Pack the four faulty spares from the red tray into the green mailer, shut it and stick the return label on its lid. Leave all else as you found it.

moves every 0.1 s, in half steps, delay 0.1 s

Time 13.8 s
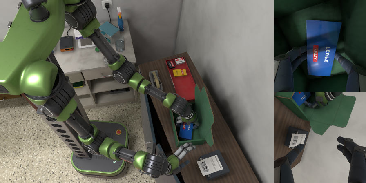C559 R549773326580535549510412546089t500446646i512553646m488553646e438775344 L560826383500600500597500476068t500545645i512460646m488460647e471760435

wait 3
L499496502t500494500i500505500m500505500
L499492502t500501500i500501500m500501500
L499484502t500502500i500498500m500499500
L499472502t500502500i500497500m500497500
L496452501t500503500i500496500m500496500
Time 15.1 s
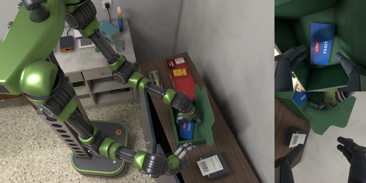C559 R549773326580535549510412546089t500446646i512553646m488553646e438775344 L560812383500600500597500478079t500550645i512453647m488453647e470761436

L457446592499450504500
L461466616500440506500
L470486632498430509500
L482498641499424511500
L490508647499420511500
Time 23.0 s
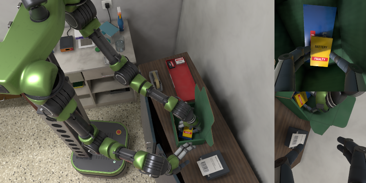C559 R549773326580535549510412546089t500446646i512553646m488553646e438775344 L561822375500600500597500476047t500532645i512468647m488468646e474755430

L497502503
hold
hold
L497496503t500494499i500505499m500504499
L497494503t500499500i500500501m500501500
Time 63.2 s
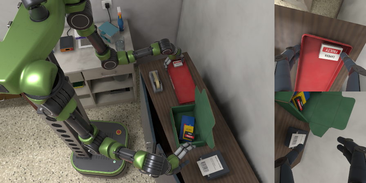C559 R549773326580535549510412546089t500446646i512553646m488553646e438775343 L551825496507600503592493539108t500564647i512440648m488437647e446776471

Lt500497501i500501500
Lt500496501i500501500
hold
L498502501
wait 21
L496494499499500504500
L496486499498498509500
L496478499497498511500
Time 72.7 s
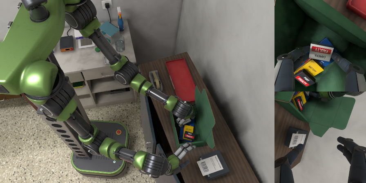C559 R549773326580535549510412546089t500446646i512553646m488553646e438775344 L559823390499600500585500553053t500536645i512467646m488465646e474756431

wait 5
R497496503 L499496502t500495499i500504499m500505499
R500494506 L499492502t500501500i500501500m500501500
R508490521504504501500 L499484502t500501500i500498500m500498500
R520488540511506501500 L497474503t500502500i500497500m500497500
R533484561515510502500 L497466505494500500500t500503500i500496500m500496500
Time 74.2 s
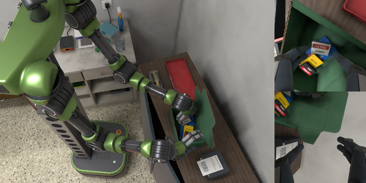C559 R559768342584530546516407532089t500446646i512553646m488553646e441774346 L559815391500599490586505550065t500542645i512460646m488459646e471760435

R554476597523514508500 L490488524468508499500
R554478597524514510500 L490490522471508500500
R554484597521514515500 L490494522473508500500
R553490593518514520500 L487496520475506501500
R549500588513512523500 L484498515479506500500
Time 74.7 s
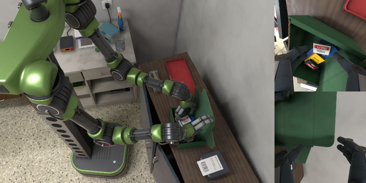C559 R570764360586529542525404514089t500446646i512553646m488553646e450772351 L557813395499595470589515544066t500542645i512460646m488459646e466766444

R543510581509510524500 L482500510483504499500
R533524568506504519500 L483502505489502497500
R520532553505498509500 L488502503491500497500
R500532529506492479500 L490500503
R483528511509484452500 L492500500495498497500
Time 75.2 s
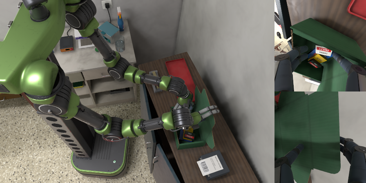C559 R578768374584537540537407508089t500446646i512553646m488553646e459767355 L555814396499592461590518541066t500542645i512460646m488459646e462769448

R466526500510480428500 L492498500497498497500
R457524494511478417500
R453532491512480413500 L496498501499498498500
R457544490510482416500t500499500i500497501m500498501
R467556489507488425500i500496501m500497501 L501502502499498498500i500497500
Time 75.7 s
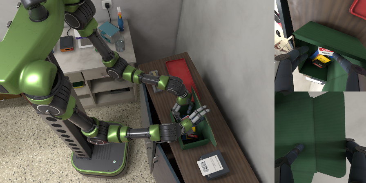C559 R572772376584492554489401502093t500446645i512556646m488555646e441775354 L554813396501591459589517541065t500542645i512461646m488459646e460770449

R478566488503494439500i500495501 L499502502497498497500
R485574486494496458500t500501500i500496501m500497501 L497500503494498493500
R490578486486494475500t500506501i500493502m500494501 L497500503491498492500i500496501
R495568485472492492500t500510501i500490502m500492501 L497500503491496492500
R499560484464492505500t500511500i500488501m500491500 L497500503491496492500
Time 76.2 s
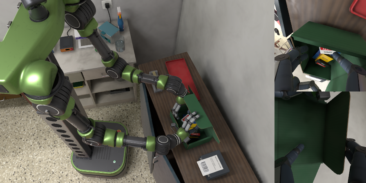C559 R568784374573467560457410502090t500449646i512558646m488554647e435777354 L554813397504590456589516542066t500542645i512459647m488459646e459771450

R504548484460494514500t500495500i500496500m500501500 L496500501494498495500
R506536486466500519500i500496500 Li500498500
R497502488477506515500i500496500 L498500501502500499500
R487466491490512509500t500497499m500501499 L501496502503498497500
R490432488505518511500i500492500 L498484509500492494500
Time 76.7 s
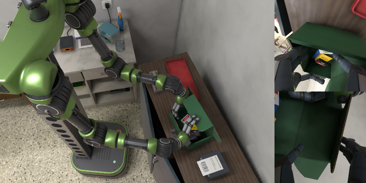C559 R568792371574486566465409521092t500446646i512558646m488553647e437776353 L554813397507588454589516543067t500542645i512458647m488459646e457772451

R501410483514522519500 L495470518494484487500i500499499
R516410476516524533500i500492500 L487446533484474488500i500501499
R522422470513524544500m500499500 L483424547471464494500
R519442459507522546500i500496501 L487414562454450507500i500502500
R509462447504518543500i500502500 L494414573441438520500
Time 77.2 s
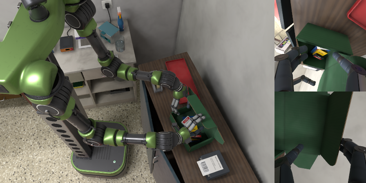C559 R570777367584497554486403518088t500446645i512549646m488553646e436776353 L553804402519583448582516555067t500542645i512458646m488459646e451774454

R503480432498512536500i500504500 L503418580431426529500
R497492421495506531500i500504500 L509422581426418530500
R499500413492500528500 L513426580427410528500
R503504412490494524500 L514432575431406527500
R509504418490490522500 L517440564438408523500
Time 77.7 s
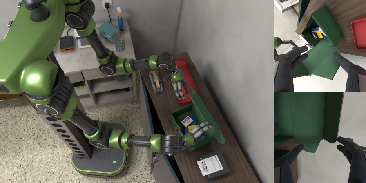C559 R572774352585519549510402520090t500446645i512553647m488553646e445774349 L555788417541558430540558571066t500542645i512459646m488459646e447776461

R514504427489488518500 L519450551446414520500
R516504441490490515500 L521464535459430516500
R516502456491492511500 L521474523470448513500
R509500474 L514484512484468509500
hold
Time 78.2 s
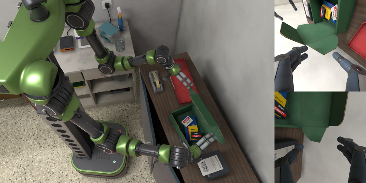C559 R575776339579531553519406527090t500446645i512553647m488553646e455768342 L560779425568544441497582557066t500542645i512459646m488459646e445777463

R499498496 L501496504
hold
hold
hold
hold
hold
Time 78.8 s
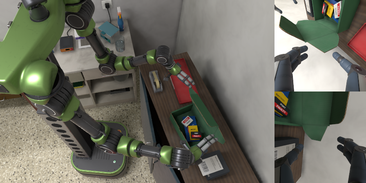C559 R575776338579532553520406528090t500446645i512553647m488553646e457767341 L561779426570544444493583556066t500542645i512459646m488459646e446776462

hold
L498498499
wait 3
R521500506496490493500 L505498503499488496500t500504500i500496500m500496500
R545500512490480486500 L512496505498476494500t500512500i500488500m500488500
R570500517485468479500 L518496505498466492500
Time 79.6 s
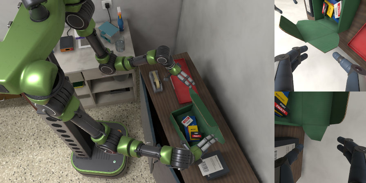C559 R575776338578532553519406529090t500446645i512553647m488553646e457767341 L561779425571543445493583556067t500543645i512459646m488458646e446776462

R583500521482464474500 L523496506498458492500m500492500
R591500525479462473500 L526496505497454490500t500503500
R592500529479462473500 L528496502497452488500
R586500537482464474500 L529496498494452487500
R576500544489470476500 L529496493492454488500
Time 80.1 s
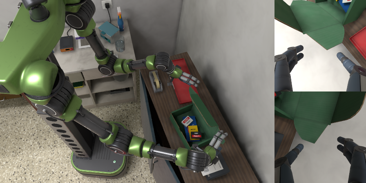C559 R592777343568527568495409541090t500446645i512553647m488553646e471757338 L567778427586538466483584551090t500554645i512448646m488447647e445776460

R553502553498478486500 L533498486488460487500
R530504558507486496500 L531498478486466488500
R499506540509502508500 L510500476484468494500
R475506514506518515500 L481502479485466505500
R460508493505534517500 L463506482486458510500
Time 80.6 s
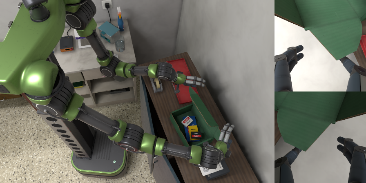C559 R602777352560522577481410540090t500446645i512553647m488553646e481748339 L573778424595530488477589538090t500554645i512448646m488447647e449775456

R457508488507546517500 L459508483489452512500
R455514490511554516500 L464514477488446510500
R454520499517558516500 L468520470485444506500
R450524515522554517500 L477524459482446503500
R450526529525548515500 L487524448479452498500t500499501
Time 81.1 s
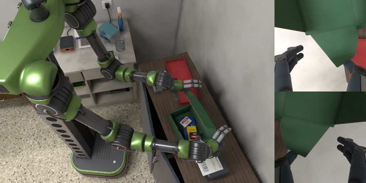C559 R595779349577526558503408538091t500445645i512553647m488553646e469760344 L566780421592536516461590520091t500555645i512448646m488447647e451773450

R455520538524540510500t500501501 L496516445480460496500
R457514544520532504500 L497510440484468494500
R456516549506520492500 L492508438496482495500
R455520547492510481500 L481512435507496496500
R451524533492498481500 L468518443510504493500
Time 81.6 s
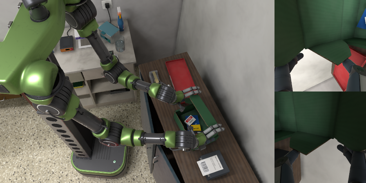C559 R587783355589525538517404523088t500447646i512553647m488553646e456769350 L565784410586537536460592500090t500554646i512448646m488447646e457769441

R445526512500490487500t500498499 L457524454508508485500
R441532490507472489500 L447536468510518472500
R436538475506454486500 L439544476518528463500t500501499
R441544461489444470500t500498500 L434550488540540465500
R448546451470444457500i500496501 L433550499558544472500t500502499i500503501
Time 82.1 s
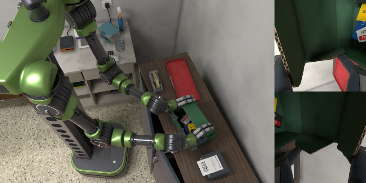C559 R577789357586516548505403523091t500446645i512556646m488553646e445773351 L557788401592523532473596509090t500553646i512444646m488447646e449772442

R456550450462450451500t500499500i500495501 L435554505565544479500i500504501
R460554456465460452500t500501500i500495501 L440558508562542484500i500505501
R464556465472468460500 L449558505549536490500t500499500i500505501
R473550473480476468500i500495500 L460554506537530491500i500505501
R491516478494482481500 L474524516516520491500t500508500i500505501
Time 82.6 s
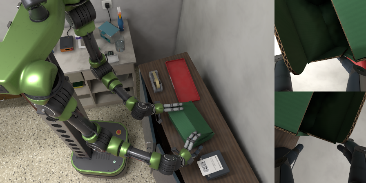C559 R567799349568505573467413537091t500445645i512555647m488553646e443774346 L545798400600499508496587549085t500548646i512446647m488447646e435777453

R513476480510486491500i500495500 L490488528499514490500t500513499i500503500
R529442479516488497500 L502454541488506489500t500518499i500500499
R538422480519490501500i500499500 L511428545484502488500t500511498
R533422484515494502500i500502500 L509424543486498488500t500501500
R526430488511496501500i500503500 L505430536490498488500t500497501
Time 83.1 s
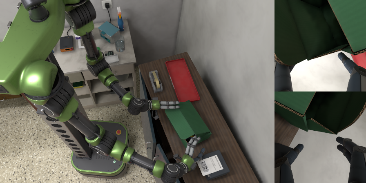C559 R569795344561497579457415529089t500446645i512550647m488553646e449771340 L544795405600492499507585552094t500558645i512447647m488447646e429779461

R515450494 L501452525t500495501i500499500
L500472515
R502488499
hold
hold
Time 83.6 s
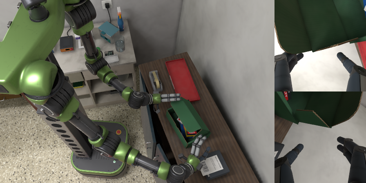C559 R573786342559493580457413525090t500446645i512553647m488553646e454768338 L544786409599487500511587548090t500554645i512447646m488447646e427779463

hold
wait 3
L497500503
hold
hold
R494478514503498503500 L504498507497508509500t500508500i500492500m500492500
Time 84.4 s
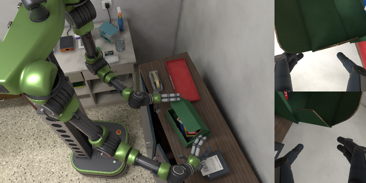C559 R573786342559493580457413525090t500446645i512553647m488553646e454768338 L545786409599487500511587548090t500554645i512447646m488447646e427779463

R489456526507496510500 L512500513496518520500t500509500i500491500m500491500
R482432539509494516500 L520502519495526526500
R479420548511494522500 L525504522496534528500
R475412556509494524500 L530504522498538528500
R472412560510496528500 L530506522497540526500
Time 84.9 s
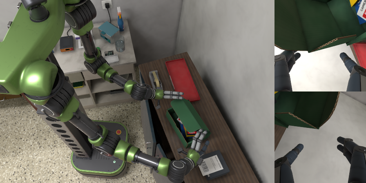C559 R571775348558494581464409519090t500446645i512553647m488553646e453769340 L548787412599501486505589545107t500563646i512439647m488439647e425779465

R470416561512496532500 L532508522498542521500
R467424564514498533500 L532510522499542517500
R463438565515500537500 L532512524498544515500
R460454568516502539500 L532512524499544511500
R458468571518502540500 L530516522500544506500
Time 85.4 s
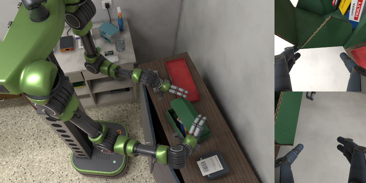C559 R565761360558500582486401510090t500446645i512553647m488553646e452770343 L555790415590515458505590543107t500563646i512439647m488439647e425779466

R455480572519504542500 L529518521499544504500
R454488570519506542500 L529522519499542502500
R452494571517506543500 L530522516498542501500
R452498569516506541500 L528524510497540497500
R450502569516506541500 L526524503496538495500
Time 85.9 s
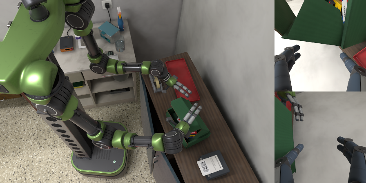C559 R556757374560507580516401497090t500446645i512553647m488553646e450771347 L561794418573517434515591539107t500563646i512439647m488439647e432779465

R450506565516508539500 L521526492493534496500
R451510560513508538500 L516524483491532497500
R451516554511506536500 L513522475491528497500
R453524545508506533500 L508520472493526496500
R457542530499504525500 L501514477498522494500
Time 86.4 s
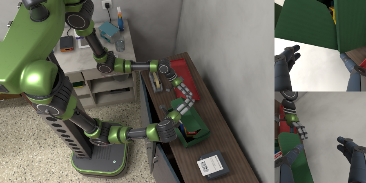C559 R547760387561516578541410487090t500446645i512553647m488553646e444774352 L565799415556511418525592529107t500563646i512439647m488439647e442777465

R461560509493504519500 L493510483504520493500
R462574497488502514500 L486506489509518489500
R462582492485500513500 L483504492511516488500
R471590494484500509500 L483502492513514488500
R485590500487502504500 L486502494511512488500
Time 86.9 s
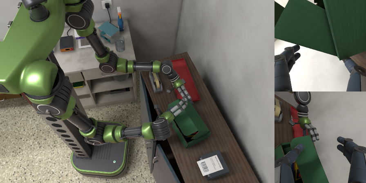C559 R540773388560528575552415491089t500447646i512553647m488553646e437776354 L563801412546511412535589529108t500563646i512439647m488439647e445776464

R504570507491504498500 L488502495510508491500
R520542513496506495500t500498500 L491500497507506494500
R530520518498506494500 L493500498505504496500
R535510519500506494500 L493500498505504496500
R532512518500504494500 L491502497508504493500
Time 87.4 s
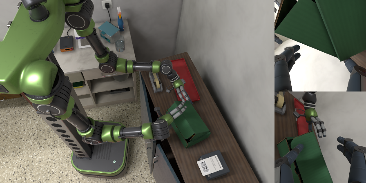C559 R542784390562531572551414493090t500445645i512553647m488553646e434777355 L562802411541514410541585532109t500564645i512439647m488439647e445777464

R525518513498504494500 L488504495511506486500
R511530509497502497500 L483508492518508478500t500498500
R499542504493502498500 L481512491524512470500
R489550499494500500500t500501500 L478516490529512464500t500498501
R482550497492500500500 L481516491531514464500
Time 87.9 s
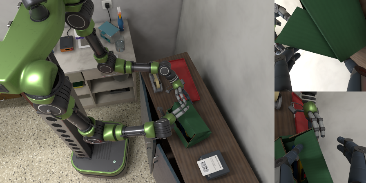C559 R546790392564532570549413495091t500445645i512553647m488553646e435777356 L560803410539518410554575538108t500563645i512439647m488439647e443777464

R476536490492498502500 L485516492531512466500
R470518484495498504500 L490512495530512468500i500499500
R467496474497498505500 L493514496532512468500
R469478465t500504501 L493520498535512469500
R474464454 L495522497536512468500t500501499
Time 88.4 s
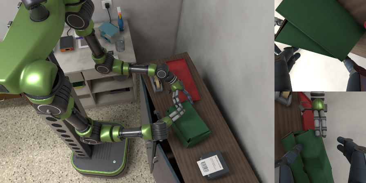C559 R541795389562536570551414499091t500444645i512553647m488553646e431777356 L558806409536529411572551546108t500562646i512436646m488439647e439778464

R483458444498500501500t500501500 L498522499535512471500i500502501
R494456439 L499518498532510476500i500503501
R504460443499502498500 L501516498526508482500i500504501
R504472459 L501508498517504489500i500504501
Li500505501
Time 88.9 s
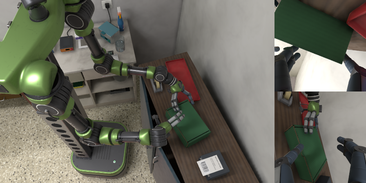C559 R539787378562537569552414499089t500446646i512553647m488553646e432777354 L558811408536542416582528549109t500563645i512436646m488439647e438778464

R500492492
Li500506501
hold
Li500506501
Li500506501
Li500507501
R500500500
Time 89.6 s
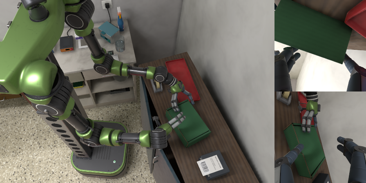C559 R539786376563536569551414498089t500446645i512553647m488553646e432777353 L558811408536543417583526550109t500563645i512436646m488439647e438778463

Li500507501
L498502501
Li500507501
hold
Li500507502
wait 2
R508508477496504499500t500508500i500492500m500490501 L502486501501498504500
R516516449493508498500t500512500i500488500m500487501 L506468500499494511500i500508502
R525526422491512497500t500512500i500488500m500487500 L516454499499490517500
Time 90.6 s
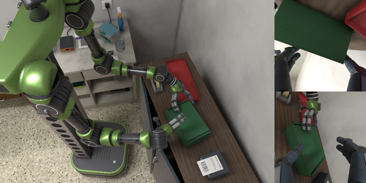C559 R540787374563537568551414499081t500450646i512549647m488548647e433777353 L558810408536544418582527550107t500563645i512440647m488439647e438778463

R528532406488516495500t500512500i500488500m500488500 L526450496497484524500i500499500
R531536395484518494500t500512500i500488500m500488500 L527450492496480530500i500495499
R533540388481520493500t500512500i500488500m500488500 L525452486496478535500i500494498
R536540383479520494500t500512500i500488500m500488500 L520454484495474539500i500496499
R536540381479522492500t500505500i500496500m500496500 L517456480496472541500
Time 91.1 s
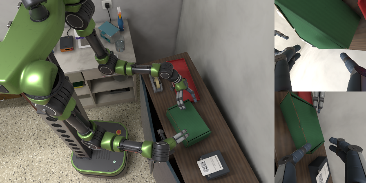C559 R547794354572540557548412502044t500469646i512531647m488530647e435776350 L563801407537548421569542558107t500563645i512439647m488439647e445776461

R536540381479522494500t500507498i500494499m500494499 L514458477494470542500
R534540383479522494500t500503500i500496500m500496500 L512458476496468541500
R535538385479522494500t500504500i500495500m500495500 L509460474496468541500
R532538390479520494500t500504499i500496499m500496499 L507462475497468538500
R529532402481518493500t500514496i500489497m500489497 L506466479496470537500
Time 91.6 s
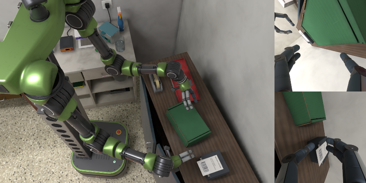C559 R555802330581543540544411507028t500477645i512523647m488522647e439775345 L566793402538556427541561568108t500563645i512438647m488439647e456773457

R525528415484516494500t500503499i500497499m500497499 L505470482496474530500
R514518444489512497500t500506499i500494499m500494499 L503478489498482521500
R508508471t500493503i500504502m500505502
hold
hold
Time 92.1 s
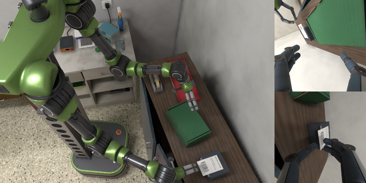C559 R559807316585544530543410511019t500482645i512518646m488517646e442773342 L567789399539562432520567572108t500563645i512438647m488439647e464769452

hold
Rt500499500
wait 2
R510514505496500499500
R523526508493502498500
R537528512
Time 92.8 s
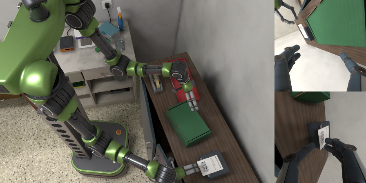C559 R559807316585544529543410512026t500478646i512520647m488520647e443773342 L567789399538562432520567572108t500563645i512438647m488439647e464769452

R544520516497502497500
R544508516
R538502514
R524498510
hold
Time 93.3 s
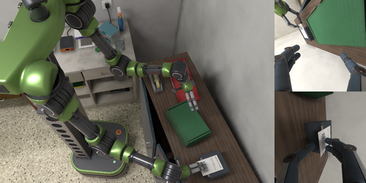C559 R568811319586544527541410513026t500478646i512520647m488520647e448771341 L567789399538562432520567572108t500563645i512438647m488439647e464769452

hold
hold
hold
hold
Rt500505500i500495500m500495500
hold
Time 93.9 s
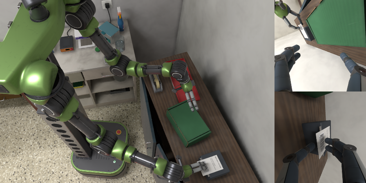C559 R569812319586544527542410513025t500478646i512520647m488520647e449771341 L567789399538562432520567572108t500563645i512438647m488439647e464769452

Rt500505500i500495500m500495500
Rt500505500i500495500m500495500
Rt500505500i500495500m500495500
Rt500505500i500495500m500495500
Rt500505500i500494500m500494500
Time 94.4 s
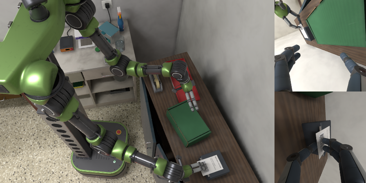C559 R569812319586544527542410513009t500486646i512513647m488513647e449771341 L567789399538562432520567572108t500563645i512438647m488439647e464769452

Rt500505500i500494500m500494500
Rt500505500i500494500m500494500
Rt500501499i500499499m500499499
Rt500504498i500497498m500497498
Rt500507496i500495497m500495497
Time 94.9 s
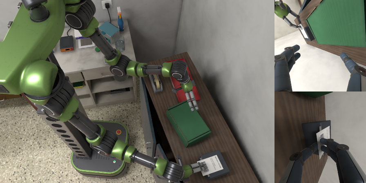C559 R569811319586544527541410513000t500490646i512508647m488508647e449771341 L567789399538562432520567572108t500563645i512438647m488439647e464769452

Rt500508496i500493497m500493497
hold
R496494501 L498498501501498502500
R494488500 L498496499499496504500
R491476498 L499496498500492508500
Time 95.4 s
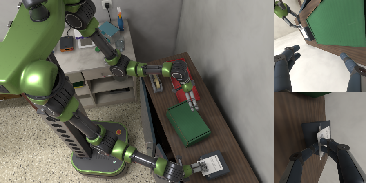C559 R570811319586543527541410513000t500492644i512507646m488507646e449771341 L567789399538562432519567572108t500563645i512438647m488439647e464769452

R484464496 L501494496500490513500
R477446494 L501494496500488515500
R473428493 L500492494500488515500
R472416498 L500494494500486515500
R472410504 L503496495501486516500
